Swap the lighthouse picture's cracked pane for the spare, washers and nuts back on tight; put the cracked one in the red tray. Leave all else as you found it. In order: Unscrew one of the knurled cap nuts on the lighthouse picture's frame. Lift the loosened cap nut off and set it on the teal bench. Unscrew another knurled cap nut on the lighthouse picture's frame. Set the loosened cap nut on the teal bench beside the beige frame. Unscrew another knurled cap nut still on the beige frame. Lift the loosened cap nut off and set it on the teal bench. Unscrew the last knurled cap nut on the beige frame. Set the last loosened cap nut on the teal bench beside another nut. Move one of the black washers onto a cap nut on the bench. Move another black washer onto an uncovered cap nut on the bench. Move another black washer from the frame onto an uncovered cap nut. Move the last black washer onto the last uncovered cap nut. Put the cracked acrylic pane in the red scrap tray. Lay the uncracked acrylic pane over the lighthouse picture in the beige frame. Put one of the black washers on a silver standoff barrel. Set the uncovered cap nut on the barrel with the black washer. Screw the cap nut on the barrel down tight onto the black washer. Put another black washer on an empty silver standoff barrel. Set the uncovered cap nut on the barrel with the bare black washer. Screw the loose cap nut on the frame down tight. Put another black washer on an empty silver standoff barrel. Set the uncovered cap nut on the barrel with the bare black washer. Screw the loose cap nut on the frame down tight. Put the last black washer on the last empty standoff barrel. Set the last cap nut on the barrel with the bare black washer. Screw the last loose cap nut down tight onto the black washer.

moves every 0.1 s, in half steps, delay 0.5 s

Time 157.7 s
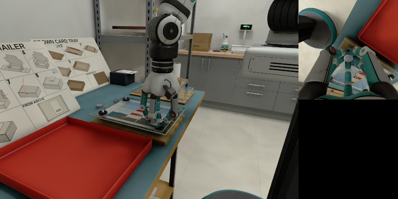C520 R509562377500600500424500565021t500482645i517495645m511515645r488515645l483494645e563415398

R500494500500396500500
R500496500500394500500
R503496501500394500500
R503494501500396500500
R503494501500396500500
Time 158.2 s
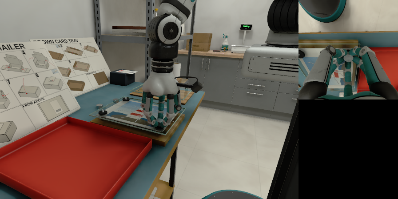C520 R509562378500600500404500472022t500482645i517494646m511515645r488515645l483494646e563415398

R503498501500396500500
R503500501500396500500
R503498501500396500500
R503498501500396500500
R503496501500396500500
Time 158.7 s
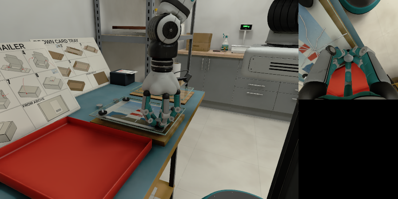C520 R509561378500600500471500404021t500482645i517494646m511515645r489515645l483495645e563415398

R503494501500396500500
R503492501498396501500l509503495
R504492500498396501500
R503490501500404500500
R503478501500440500500
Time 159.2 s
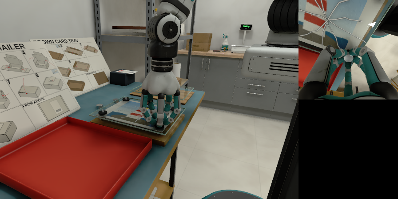C520 R509561378500600500564500423021t500482645i517494646m511515645r489515645l483495645e563415398

R503466501500478500500
R503458501t500503499i492504496m495494497r505495497l507502497
R503462501t500502499i494503496m496496497r504496497l506502497
R503476501i494503497
hold
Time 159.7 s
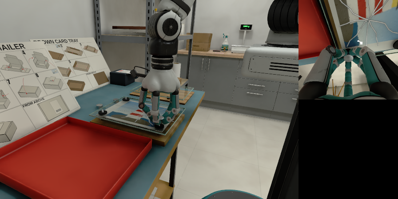C520 R509559377500600500600500504021t500482645i517494646m511515645r489515645l483494645e564414399

hold
Rr505497498
R503498510500506500500l505502497
R503500552500532500500
R504502598500562500500
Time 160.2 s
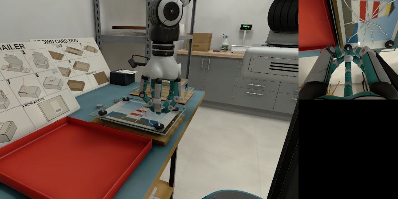C520 R509551378500600500600500509022t500482645i518494646m511516645r489515645l483494646e570410401

R505502623500576500500i493503496m496494497r505496497l506502497
R506504624501578502500t500503498i492503495m495493496r506494496l507503496
R508504623501576502500t500504498i490503495l508503496
R507504622502576499500t500505498m494492495r507493495l509503495
R505504623502578499500
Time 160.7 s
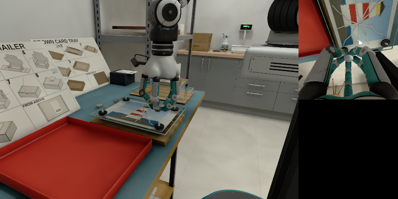C520 R509552385500600500600500492022t500482645i518494646m511516645r489516645l483494645e570409403

R505506623503578501500i490504495
R507514617503582501500
R505526605502586499500
R504552567502584499500
R503574528502580499500l508503496
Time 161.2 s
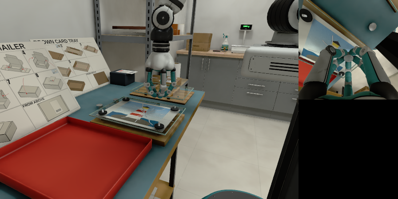C520 R510553419500600499568499427021t500482645i518494645m511515645r489515645l483494645e570408418

R501570506503572501500
R503554501501558502500
R504534500501538502500
R503520501500520500500
R502508499500508500500t500503499i492504496m495494497r505495497l507502497
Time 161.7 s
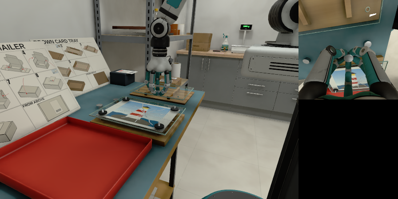C520 R511562444501600499497499400021t500482645i518494645m511515645r489515645l483494645e565412431

Rt500502499i494503497m496496498r504496498l505502498
hold
Rm496495497
Rt500502499i495502498m497496498r504497498l504502498
Rt500501499i498501499m499499499r501499499l501500499
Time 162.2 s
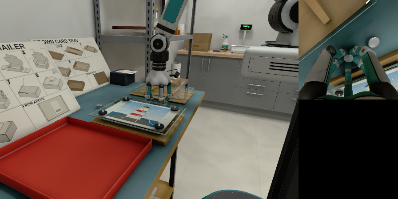C520 R511574444500600500459500409021t500482645i518494645m511515645r489515645l483494645e556420433

R501498502501502502500t500499500i501500500m500501500r500501500l499500500
hold
Rt500499500i501500500m500501500r500501500l499500500
Rt500499500m501501500r499501500
Rt500497500i503499500m502502500r498502500l497499500
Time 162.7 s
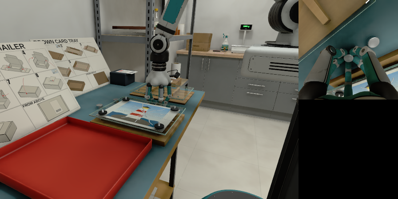C520 R511574444500600500458500409022t500482645i518494646m511516646r489516645l483494646e556420433

Rt500494500i506498500m504504500r496505500l494498500
Rt500493501m503504500l493498500
R503496501i505498501r498503501l495498501
R503488501500498500500t500497501r499502501l497499501
R504476500500494500500m501501501
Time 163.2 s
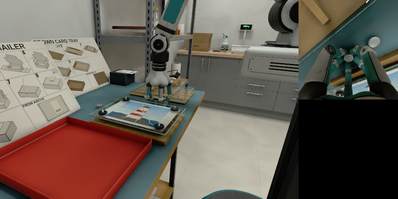C520 R511574444500600500458500409026t500480645i520494646m512518646r487517646l481494646e556420433

R504466500500488500500
R502454499500482500500l499500500
R502436499500480500500
R502428490500480500500
R502434463499478498500
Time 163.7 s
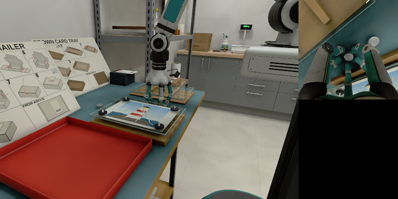C520 R511573444500600500459500409039t500473646i526492647m516522646r484522646l474492646e556420433

R501452435499478498500
R499476411500480500500
R499492398500482500500
R499498394498482501500
R500500395498480501500
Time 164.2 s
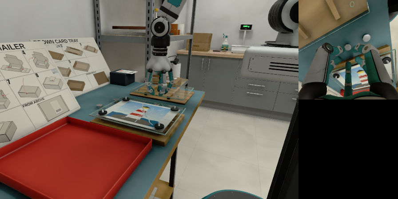C520 R511557442500600501475500403040t500472646i526492647m516523647r484522647l473491646e566411430

R500500395497480499500
R500498393497482499500
R500498393498482501500
R499498394498482501500
R499498394498482501500
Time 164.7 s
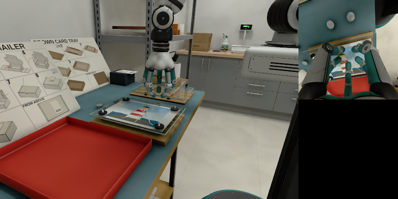C520 R510553416500600501493501400040t500472646i526492647m516523647r484522647l473491646e570408419

R500498411498484501500
R502498454
R502498490
hold
hold
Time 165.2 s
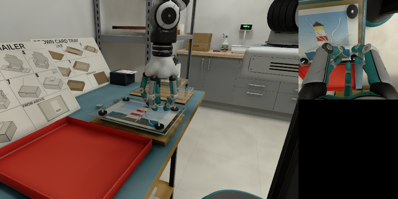C520 R509553386500600501511501401040t500472646i526492647m516523647r484522647l473491646e569409406

Rt500498501i503499501m501501500r499502501l498499501
Rt500486505i517494504m508511504r491512504l481494505
Rt500468505i549484503m521529505r479529505l454485504
Rt500451501i569478491m530542501r470541501l435479493
Rt500454496i560481484m528539496r472538496l434479479
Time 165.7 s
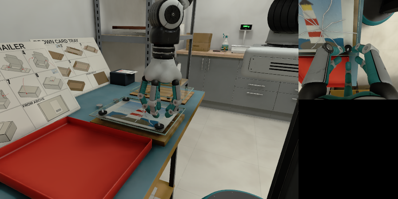C520 R509553377499600500517500401040t500472646i526492647m516523647r484522647l473491646e569411400

Ri542486479m518525494r482525494l456486479
Rt500486496i521493486r491512496
Ri512496491l491497492
hold
hold
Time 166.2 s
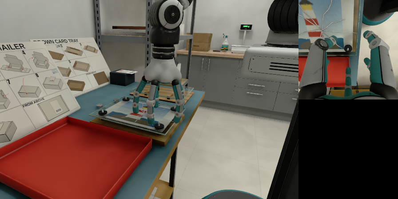C520 R509553377499600500517500401120t500432652i581474648m540555652r460555652l421475649e569411400

R501508502t500510500m498498500r502497500
R501516502t500513500m496495500r504494500
R503512501t500512500m495492500r506492500
Rt500508500m494492500r506492500
R503498501500500500500t500506500m494491500r506492500
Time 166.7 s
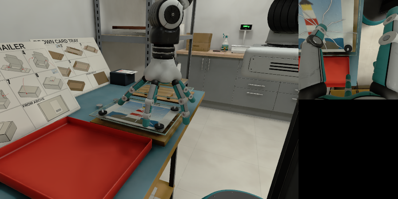C520 R509553377499600500517500401158t500410646i613463629m552572647r447573647l388464630e569411400

Rm494491500r506492500
Rt500504500m494491500r506492500
Rt500505500m494492500r506491500
R503498501500502500500t500506500m494492500r506491500
Rt500507500m493491500r506491500
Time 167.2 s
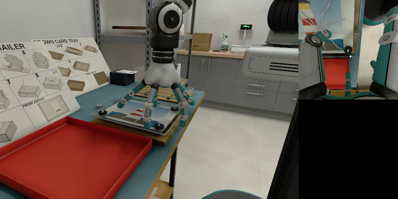C520 R509556377500600500517500401138t500426647i613463629m546563647r454563647l387464629e567412400

Rt500507500m493491500r506491500
Rt500508500m493491500r507491500
Rt500508500m494491500r507491500
Rt500508500m493491498r507491498
Rt500508500m493490493r507491494
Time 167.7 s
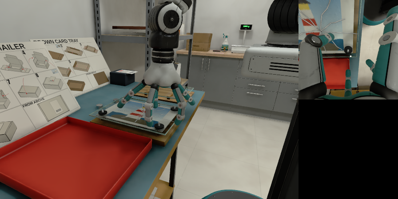C520 R509556377500600500516500401111t500434647i613463629m537550647r463550647l387464629e567412400

Rt500509500m493490490r507490490
Rt500510498m494491488r506491488
Rt500511494m494492492r506492491
Rt500511490m498497495r503497495
Rt500511489m498497499r503497499
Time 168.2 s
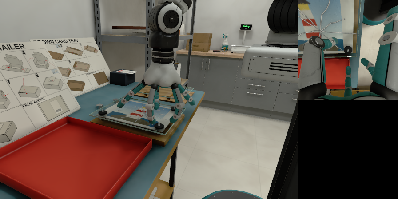C520 R509556377500600500516500401081t500446647i613463629m526536646r473537646l387464629e567412400

Rt500510492r502497500
Rt500506498m499499499r501499499l500500501
Rt500496504m499499500r500499500
Rt500498500r500499500
Rt500502497
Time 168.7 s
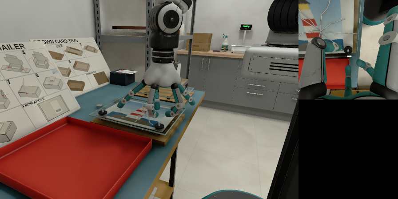C520 R509556377500600500516500401050t500463639i613463629m518524633r482525633l387464629e567412400

Rt500506496
Rt500502498i499500501m499498499r501498499l501500501
Rt500502500i499500500m500500499r501500500l500500499
Rt500501500r500501500
Ri501500499m500501500r500501500
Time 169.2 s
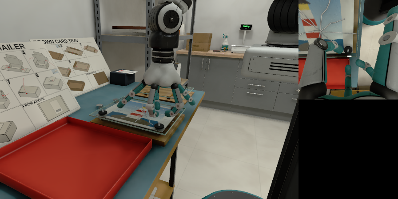C520 R509556377500600500516500401044t500467636i613463629m517523633r483523633l387464629e567412400

Ri502499498l498499498
Ri502499498l498499498
Ri504499497
Rl496499496
Ri502499498
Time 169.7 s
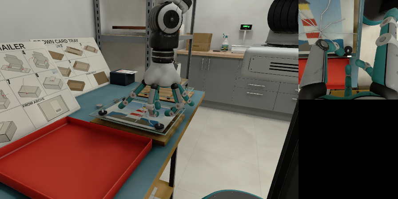C520 R509556377500600500516500401040t500472633i610464632m516522632r484522633l390464632e567412400

Ri501500499
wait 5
R503520501
R502540499t500502500m500499500r501499500l497499497
R502546499t500502499i499500501l498499498
R502540499t500504498i496501503m498497499r502497499l500500499
R503530501t500501500i500499500m500500501r500499500l497499497
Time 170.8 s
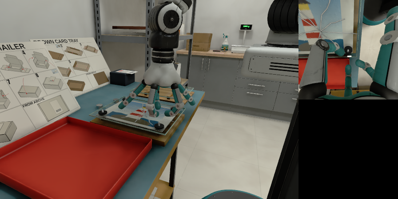C520 R509556377500600500516500401040t500472633i613464629m516523632r484523632l390464632e567412400

R503520501i501500499m500500501r500499501l497499497
R503508501500502500500t500503501m498497501r502497501
R503502501t500504500i501500499r503496500
Rt500504500m497496500r503496500
Rt500504500m497496500r503496500
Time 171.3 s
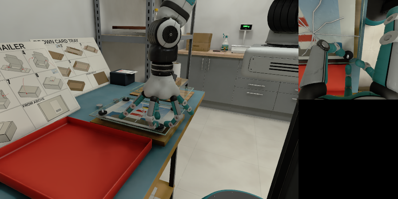C520 R509565377500600500516500401037t500474632i612464630m516522632r485522632l390464632e561417397

Rt500499501r503497501
Rm497497501r502497501
Rm497497500r499501500
Rt500503499i499500501m499500499r501499499
Rt500505498i495501504m499500499l500500499
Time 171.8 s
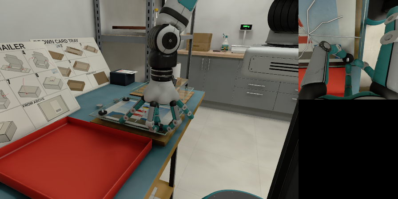C520 R509567377500600500515500401028t500478632i613464629m514518632r487517632l390464632e560419397

Rt500504498i494502505r502498499l501500501
R504500503i494502505m499498499l502500501
R504492503500502500500i495502504l501500501
R505484502500504500500
R503470501500510500500i496502503r501497499l504501503
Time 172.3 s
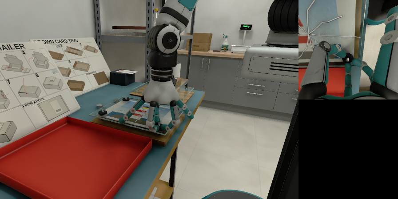C520 R509567377500600500515500401024t500478632i613463629m511515632r489515632l390464632e560419397

R503458501500516500500t500504498i496501503m498497498r502496498l503501502
R503440510500518500500i495501503l502501502
R503432525500518500500t500505498i495501504m497497498r503496497l505502503
R504450563500520500500t500506497i494502504r503495497l506502504
R504478598500520500500t500506496i494502504m496496497r503494496
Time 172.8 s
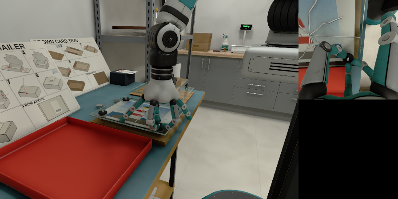C520 R509566377500600500513500401023t500480632i605466635m512515632r489515632l392465633e561418397

R505494614500518500500t500507495m496495496l507502504
R504498616502518499500i495502503l507502504
R504498616502518499500
R506500615502518499500i496501502l506502503
R506500615500518500500
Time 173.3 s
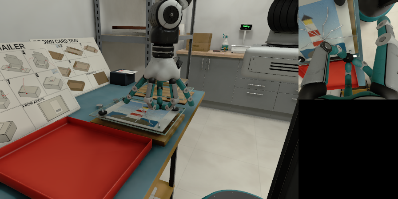C520 R509552384500600500497500400023t500480633i599468640m511515632r489515633l399467639e570409403

R506498615501518502500
R505502614503518501500i498501501l502501501
R505510605503518501500
R503530570502518499500
R503544532502518499500
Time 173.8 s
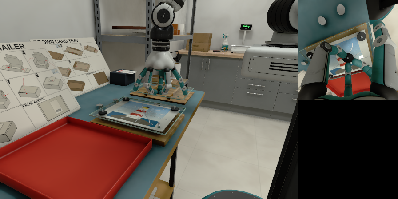C520 R510552415500600500479500402023t500480633i592470644m511515632r489515633l407470643e571407417

R503530510
R503508501
hold
R503498501
R501502502
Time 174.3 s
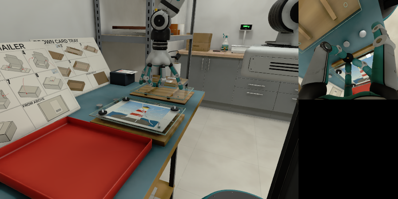C520 R511555443500600499462499407023t500480633i590471645m511515632r489515633l410471645e568409430

R500524500500502500500
R501544497
R503552496
R504548498501500502500
R504538500
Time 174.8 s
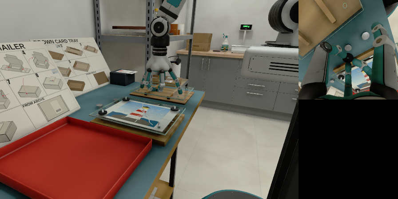C520 R511559444500600500458500409023t500480633i589471645m511515632r489515633l411471645e566411431

R503526501t500505497m497496498r503495497
Rt500502499m499499499r501498499
R503502501500502500500t500499500m500501500r500501500
Rm501501500r499501500
Rt500498500
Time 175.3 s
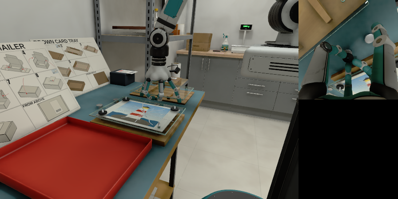C520 R510570443500600500458500409023t500480633i589471645m511515632r489515633l411471645e558418432

Rt500497500i508497496m502503500r497503500l492497496
Rt500494500i513496492m504506500r496506500l485495491
Rt500494500i517494489m504506500r496506500l484495490
R502496499i515495489l487496491
R502488499i511497492l490497492
